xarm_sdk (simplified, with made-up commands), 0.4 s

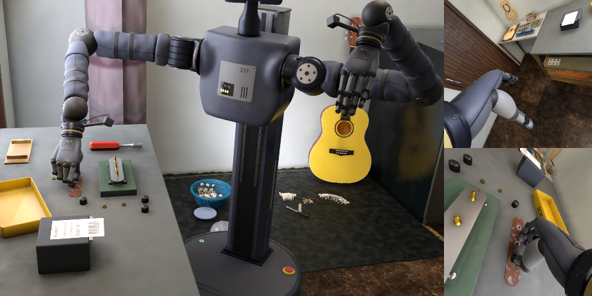R 553 -295 -3, 0 0 -100, 90 43 1, 3, tips 18 33 106, 19 59 107, 7 43 72, -10 41 64, -21 39 58. L 374 410 346, 0 0 -100, -100 0 0, 96, tips 15 12 123, 21 -106 124, 4 -106 125, -13 -107 122, -28 -104 102. Camera 1607 669 740, -83 -39 -40, -45 89 6
right.set_servo_cartesian([552.8, -295.1, -3.0, 179.7, 0.0, 115.5])
right.set_gripper_position(27)
right.move_thumb(17.5, 33.0, 105.9)
right.move_index(18.5, 58.8, 106.9)
right.move_middle(6.7, 43.3, 72.1)
right.move_ring(-10.3, 40.7, 64.3)
right.move_little(-21.4, 39.4, 58.2)
left.set_servo_cartesian([374.1, 410.4, 345.6, 180.0, 0.0, -90.0])
left.set_gripper_position(850)
left.move_thumb(15.0, 12.0, 123.1)
left.move_index(21.1, -105.7, 124.2)
left.move_middle(4.0, -106.2, 125.3)
left.move_ring(-12.6, -106.9, 121.5)
left.move_little(-28.2, -104.4, 102.2)

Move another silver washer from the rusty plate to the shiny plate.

right.set_servo_cartesian([551.7, -295.6, 8.2, 179.9, 0.0, 115.5])
right.set_gripper_position(0)
right.move_thumb(18.2, 35.3, 104.7)
right.move_index(18.7, 54.9, 106.1)
right.move_middle(6.7, 43.3, 68.0)
right.move_ring(-10.3, 40.7, 60.0)
right.move_little(-21.1, 39.9, 54.7)
left.set_servo_cartesian([374.3, 410.1, 345.7, 180.0, 0.0, -89.9])
